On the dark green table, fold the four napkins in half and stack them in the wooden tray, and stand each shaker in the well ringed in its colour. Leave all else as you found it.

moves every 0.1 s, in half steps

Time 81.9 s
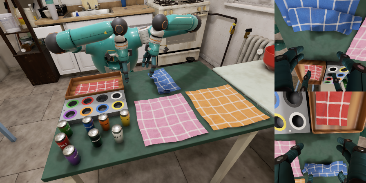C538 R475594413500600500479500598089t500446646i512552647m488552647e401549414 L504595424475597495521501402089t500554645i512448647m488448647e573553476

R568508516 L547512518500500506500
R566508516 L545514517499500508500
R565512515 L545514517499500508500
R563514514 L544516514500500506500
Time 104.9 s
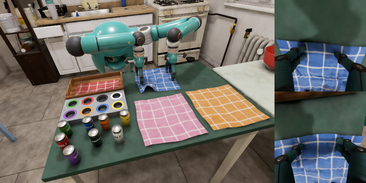C538 R492614433500600500486500599085t500448646i512549647m488549646e419555417 L537615439500600500506500400074t500546645i512454647m488455647e582558499

Ri500495500 Lt500497500i500505500
Rm500495500 Lt500497500i500505500m500505500
Rm500499500 Lt500495500i500505500
Ri500495500 Lt500495500i500505500
Rm500499500 Lt500495500i500505500m500505500
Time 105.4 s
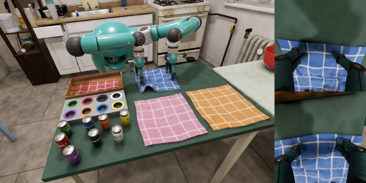C538 R492614433500600500486500599084t500447646i512548646m488550646e419555417 L537615439500600500506500400067t500540645i512457646m488456647e582558499

Lt500495500m500505500
Ri500494500 Lt500495500i500505500m500505500
Lt500495500i500505500m500505500
Lt500495500i500505500m500505500
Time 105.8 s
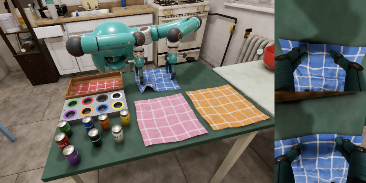C538 R492614433500600500486500599084t500447646i512546646m488550646e419555417 L537615439500600500506500400059t500535645i512458646m488458646e582558499

Lt500495500i500501500m500505500
Ri500494501 Lt500495500i500499500m500501500
Lt500495500i500499500m500499500
Lt500495500i500500501m500500501
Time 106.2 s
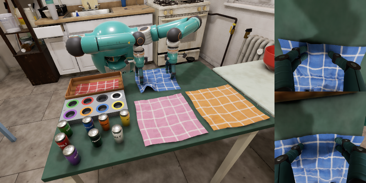C538 R492614433500600500486500599084t500447646i512546646m488550646e419555417 L537615439500600500506500400054t500529645i512458646m488458646e582558499

Ri500495500 Lt500495500i500501500m500501500
Lt500495500m500501500
Rt500508500m500494500 Lt500495500i500501500m500501500
Rt500522498i500485499m500484499 Lt500495500
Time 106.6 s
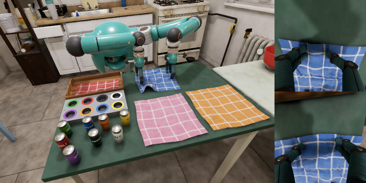C538 R492614433500600500486500599082t500449646i512546646m488549646e419555417 L537615439500600500506500400048t500523645i512458646m488458646e582558499

Rt500534495i500475497m500474498 Lt500495500
Rt500532493i500472496m500473497 Lt500496500
Rt500529491i500472494m500471494 Lt500496500
Rt500522492i500477494m500474493 Lt500496500
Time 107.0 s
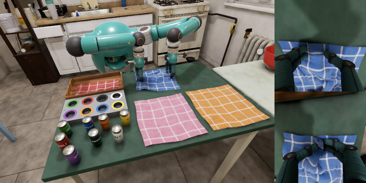C538 R492615433500600499486500599008t500490638i512514642m488517642e419555417 L537615439500600500506500400043t500517645i512458646m488458647e582558499

Rt500516494i500481495m500480494 Lt500496500
Rt500511497i500486497m500486497 Lt500496500
Rt500509497i500487497m500489498 Lt500496500
Rt500511496i500486496m500488497 Lt500496500
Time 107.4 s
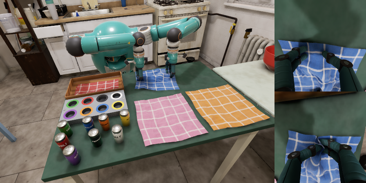C538 R492615433500600499487501599000t500496638i512507642m488507641e419555417 L537615439500600500507500400038t500513645i512457646m488458647e582558499

Rt500513494i500485494m500487495 Lt500496500
Rt500515493i500484493m500486494 Lt500496500
Ri500483492m500486494 Lt500496500
Rt500516492 Lt500496500
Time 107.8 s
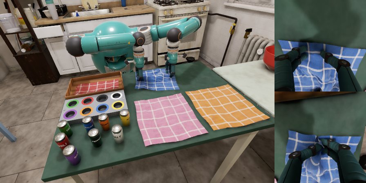C538 R492615433500600499487501599000t500496640i512506644m488506643e419555417 L537615439500600500506500400033t500508645i512457646m488458647e582558499

Rt500516491i500482491m500484493 Lt500495500
Rt500517490i500481491 Lt500495500
Lt500495500
Rm500484492 Lt500494497i500506500m500506500
Ri500481490 L501506503t500483490i500516498m500516498
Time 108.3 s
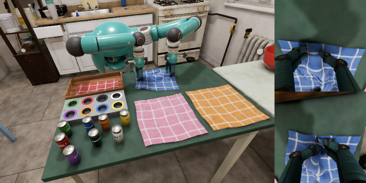C538 R492615433500600499487501599000t500496640i512506644m488506644e419555417 L537615438500600499506499400028t500503645i512458647m488458647e582558499

Rt500518489m500483491 Lt500475482i500526495m500526495
L501502498t500477483i500526494m500526494
R501498498 L501498498t500486491i500519495m500519495
Lt500492496i500514497m500514497
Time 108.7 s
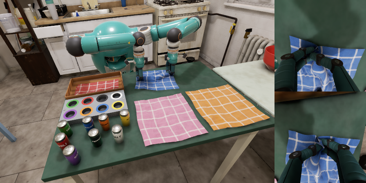C538 R492614433500600499487501599000t500496640i512506644m488505644e419555417 L537615439500600500507500400000t500483634i512477644m488477644e582558499

R500498500 Li500515496m500515496
Li500516496
Li500516495m500516495
hold
Li500516495
hold
Rt500515492i500483492m500486493 Lt500494495i500515495m500515495
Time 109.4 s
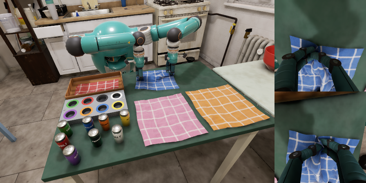C538 R492614433500600499487501599000t500496640i512506644m488505644e419555417 L537615438500600499507499400000t500485636i512477645m488478645e582558499

Rt500503499i500495497m500497498 Lt500509503i500511498m500510498
Rt500489504i500509501m500510502 Lt500527509i500505501m500504501
Rt500483505i500514502m500514503 Lt500532510i500502502m500501502
Rt500482505i500515502m500515502 Lt500530507
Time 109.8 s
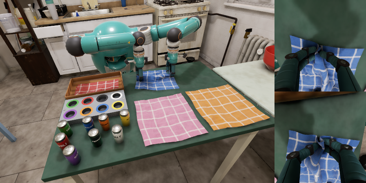C538 R492614433500600499487501599008t500487643i512512645m488513645e419555417 L537615438500600499507499400008t500506643i512482646m488482646e582558499

Rt500491502i500508501m500508501 L500500500t500515502m500498501
Lt500519502i500504499m500504499
Ri500502501 Lt500503497i500529495m500529495
R500502500 L500502500t500494495i500532493m500532493
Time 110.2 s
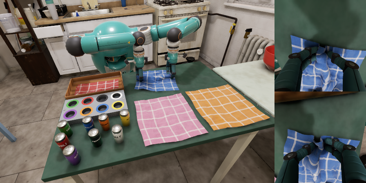C538 R492614433500600499487501599024t500478645i512520646m488520646e419555417 L537615438500600499507499400014t500526645i512495645m488495646e582558499

R500504500m500501501 L500504500t500495497i500522496m500522496
R500506500t500492500i500512501m500511501 L500504500t500502500i500503500m500503500
Rt500483500i500523500m500522500 L500504500t500517503i500472507m500472507
Rt500476500i500535499m500534499 Lt500530503i500451507m500451507
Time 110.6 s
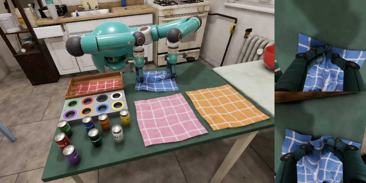C538 R492614432500600499487501599045t500467646i512529646m488529646e419555417 L537615438500600499507499400016t500530645i512497646m488497646e582558499

Rt500474500i500544496m500543496 Lt500533502i500443502m500442502
Rt500478500i500543494m500542494 Lt500522500i500446498m500446498
R501506504500500500500i500533493m500532493 Li500452493m500451493
R500506500t500490499i500505499m500502500 Li500463491m500462491
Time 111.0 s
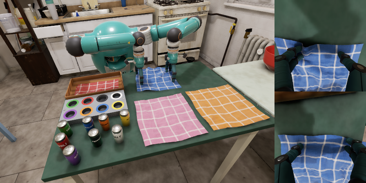C538 R492614433500600499487501599112t500446646i512575641m488575641e419555417 L537615438500600500507500400101t500557646i512438645m488440645e582558499

Rt500493499i500487504m500487504 Li500479493m500474492
Rt500493499i500483505m500484505 Li500504502m500500501
Rt500494499i500488503m500490503 Lt500500499i500514505m500513505
Rt500497500i500494502m500493502 Li500515505m500516505
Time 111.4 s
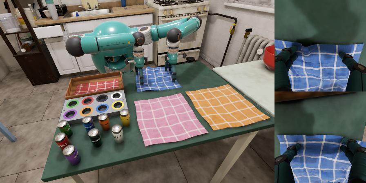C538 R492615433500600499487501599105t500440645i512563645m488562645e418555417 L537615439500600499506499400109t500559645i512434644m488431643e582558499

Rt500513502i500486503m500485503 Lm500511504
Rt500527501i500476502m500475502 Lt500492502i500513503m500512503
Rt500535498i500470501m500470500 Lt500478502i500522503m500522503
Rt500526497i500477499m500477499 Lt500466499i500531501m500531501
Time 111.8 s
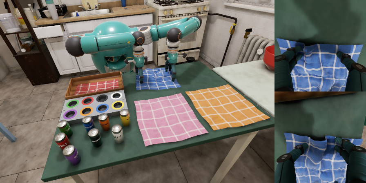C538 R492614433500600500487500599058t500467646i512545647m488540647e418555417 L537615439500600500507500400085t500549647i512447647m488446647e582558499

Rt500512498i500486499 Lt500470497i500528500m500528500
Rt500498500i500490499m500497499 Lt500483497i500519499m500519499
Rt500505499i500481498m500490498 Lt500498498i500511498m500511498
Rt500503499i500484499m500493499 Lt500530501i500479499m500481499
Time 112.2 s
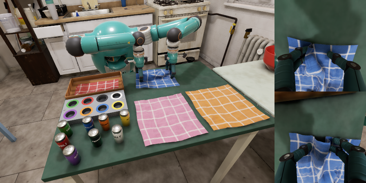C538 R492614433500600500487500599042t500473644i512537646m488528645e419555417 L537615439500600501507501400047t500528644i512465646m488463646e582558499

Rt500501500i500488499m500496500 Lt500532502i500471499m500474499
Ri500491500m500499501 Li500468498m500472498
Ri500492500m500500501 Lt500510499i500474496m500477497
Rt500498501m500501501 Li500481496m500491498
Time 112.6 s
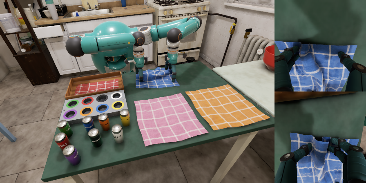C538 R492614433500600500487499599040t500473644i512535646m488526646e419555417 L537615439500600500506500400107t500558646i512434645m488434645e582558499

Lm500505501
Rt500498500i500493500 Li500507502m500509502
Li500513503m500510502
Rt500499500 Li500513503m500510502
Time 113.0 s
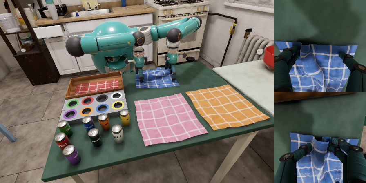C538 R492614433500600500487500599043t500471645i512535647m488526646e419555417 L537615439500600500507500400106t500559645i512436645m488436645e582558499

R501504496t500494501i500499501m500507501 L501500498m500511502
R501502496t500482502i500510501m500519501 L501496498i500508501m500511501
R501498498t500475500i500519500m500527500 L500494500i500507501
R500494500t500479499i500520499m500525499 L499492502i500503500m500504500
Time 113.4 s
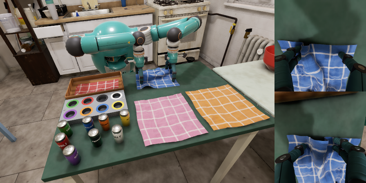C538 R492614433500600500487500599078t500451646i512547648m488546647e418555417 L537614439500600500507500400096t500558645i512444647m488447647e582558499

R499490502t500488499i500518498m500519498 L499488502i500499500m500498500
R499488502i500507499m500507499 L499486502m500496500
R500486500i500501500m500501500 L499486502
R500484500 L500484500
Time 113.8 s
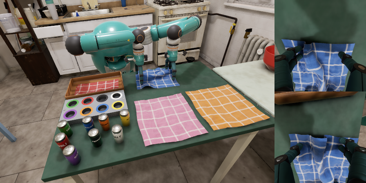C538 R492611433500600499487501599096t500444646i512557646m488557646e418554417 L537612439500600499506499400097t500558645i512443647m488444647e582557500

R500480500498500499500 L500480500
R501478498 L499476497497500501500m500499500
R499476496498500499500 L499474496496500501500
R499474496496500499500 L500476494
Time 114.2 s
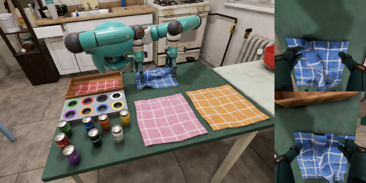C538 R492606432501600498487502599095t500444646i512556647m488556646e418551418 L537606439500600497507497400098t500558645i512443647m488443647e582556500

R498480493496500501500 L499482491496500499500
R499486489496500501500e500482506 L501488485
R501492477496502499500 L500494475496500501500
R503494465496502499500 L499498464496498501500e493494477
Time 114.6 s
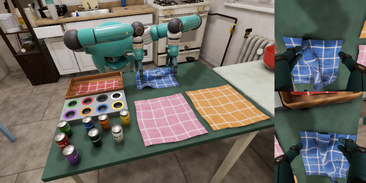C538 R492603429501600494487506599095t500444646i512556647m488556646e417548419 L537604434500600495507495400098t500558645i512443647m488443647e581556498

R505496453496502501500 L500500449496498499500
R507496446496502501500 L500498441494498498500
R508498444496502499500 L503500440
R506500445494502498500 L502500442496498501500
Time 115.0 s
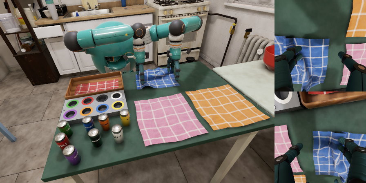C538 R493602418501600492489508599095t500444646i512556647m488556646e418550418 L537603423501600492508492401098t500558645i512443647m488443647e579556489

R505502453 L502502448494498500500
R504504463496502501500 L504504457494498498500
R504510468494502500500e504500501 L504508461496498499500
R503516472 L506514464496498501500
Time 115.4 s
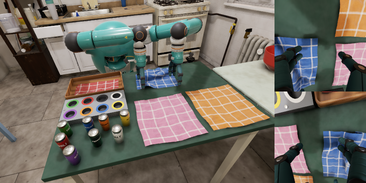C538 R494603409501599488490512599095t500444646i512556647m488556646e419551418 L538604413501599489510489401098t500558645i512443647m488443647e576557482

R502518480496502499500 L505516472496498501500
R502520486 L502518482496498499500
R502516494 L501516492
R501514498498500499500 L501514498
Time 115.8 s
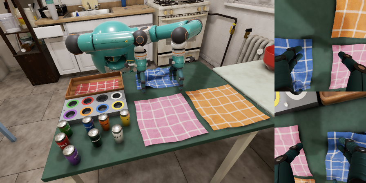C538 R494607406501599487491513599095t500444646i512556647m488556646e419553418 L538608408502599487511486402098t500558645i512443647m488443647e576558480

R500514500 L500512500
R500514500 L500512500
R500514500 L500512500
R500512500 L500512500
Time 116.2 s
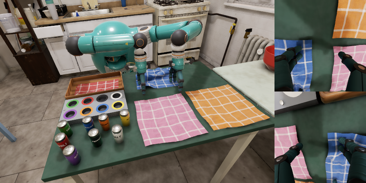C538 R494610406501599486491514599095t500444646i512556647m488556646e419554417 L538611408502599486511486402098t500558645i512443647m488443647e576559480

R500512500 L500510500
R500510500 L500510500
R499508502 L500510500
R499508502 L500508500
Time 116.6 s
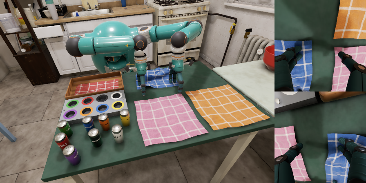C538 R494612406501599486491514599095t500444646i512556646m488555646e418555417 L538613408502599486511486402098t500558645i512443647m488443647e576560480

R500506500
hold
R501506496 L503504499
R502506494 L503504497
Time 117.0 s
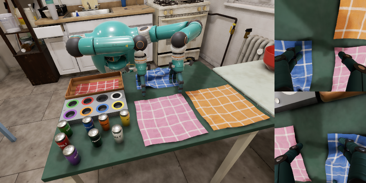C538 R494612405501599487491513599096t500444646i512557646m488556646e419556417 L538613408502599487511487401098t500558645i512443646m488443647e576560480

R504506493 L504504495
R505506491 L506504496
R506506487498498499500i500498501 L506504494
R507504485i500496501m500497501 L507504492498500499500i500502500
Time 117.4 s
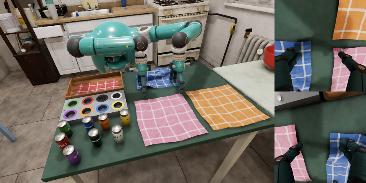C538 R495612404502599487489513599098t500444646i512560646m488558646e419556417 L539613407501599487511487402100t500558645i512441646m488441646e576560480

R508504484 L507504492
R508504484497498501500i500493501 L508504490498498499500i500503501m500502501
R508506484i500493501m500496501 L508504490i500503501m500503501
R506506481i500494501m500495501 L508504490m500505501
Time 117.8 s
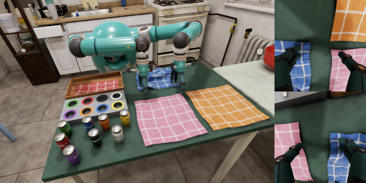C538 R497612401501599487488513598097t500444646i512556647m488559646e421557417 L540613406502599487513487402101t500558645i512441646m488440646e576560479

R507506479498500499500i500495501m500494501 L510504489i500504501
R509506480498498499500m500493502 L510504489498500499500i500505501m500506501
R509504480m500492502 L510504489498498499500
R507504479496498499500m500492501 L508504488i500505501m500505501
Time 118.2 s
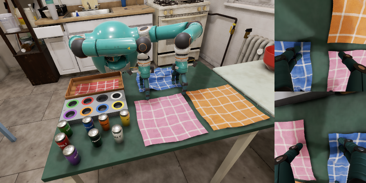C538 R498612398502599488487513598095t500443646i512554647m488558647e423558418 L542613404502599487513487402099t500558645i512442646m488442647e575561478

R507506479i500497500e508498503 L508504488i500505501
R509506480497498501500m500492501e513496506 L508504488498500499500m500505500
R509506480497498501500 L510504489498498499500i500505501e498494499
R507506479 L510504489
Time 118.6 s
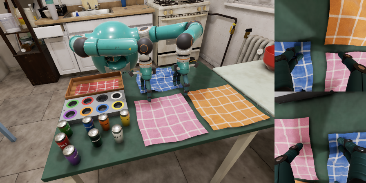C538 R500612394502599488485513598094t500443646i512553647m488557647e426558419 L543613402502599487515487402097t500558645i512442647m488446647e575561477

R506506481496498499500i500499500 L508504488i500506501m500499500
R508506482m500492501 L506504489m500497500
R508506482i500501500m500491501 L508504490
R506506483 L508504490498498499500i500506501m500498500
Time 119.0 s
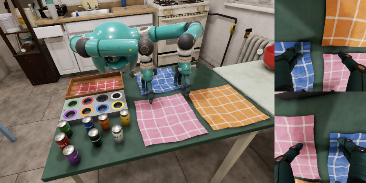C538 R501612392502599487484513598095t500443646i512554647m488557647e428558420 L545613400502599487515487402098t500558645i512442647m488444647e574560476

R505506485497498501500i500501500 L507504492
R505506485m500491500 L506504494i500507500m500499500
R504506487i500499500 L504504493
R504504489i500499500 L504504493
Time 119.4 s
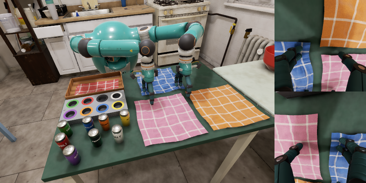C538 R502612390502599487482513598093t500443646i512558646m488550647e430559421 L545613399502599487516487402097t500558645i512447646m488441646e574560475

R503504492m500497500 L504504495i500503501
R502504494i500496501m500500501
Ri500495501m500502501 Li500500501m500503500
Rm500503500 Li500499500
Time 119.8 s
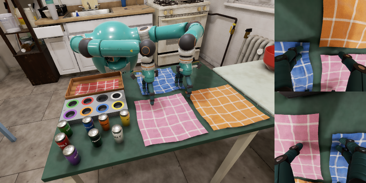C538 R502612389502599487482513598093t500443646i512557646m488550647e431559421 L546613399502599487516486402096t500558645i512447647m488442646e574561475

R501504498498500499500i500495501m500504500 Li500498500
Rm500504500 Li500498500
R501504498t500497500i500498501m500508500 Lt500501500i500496500m500499500
R501498498m500510500 L502498501i500495500
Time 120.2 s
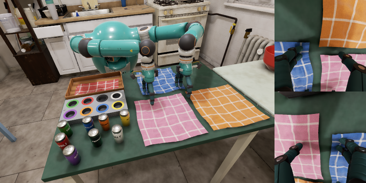C538 R502612389502599487483513598095t500442646i512557647m488552647e430559421 L546613399502599487516486402097t500558645i512446647m488443646e574561475

R500494500t500498500m500510499 L502492501
R499488502i500501500m500508499 L499486502i500496499
R499484504m500501500 L499484504
R500484506i500502500m500498500 L498486506i500500499
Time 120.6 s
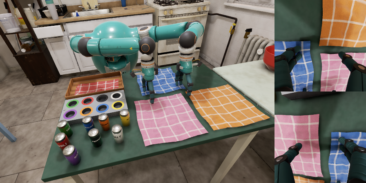C538 R502610389502599486482514597100t500441646i512556647m488561647e430558421 L546610399503599486516486402100t500559645i512441646m488443646e574560476

R499488508 L499490510i500501500
R498494514502500501500 L498492514502500501500
R494498523504500499500 L497494522506498502500
R491498533506500500500 L495498534506498502500
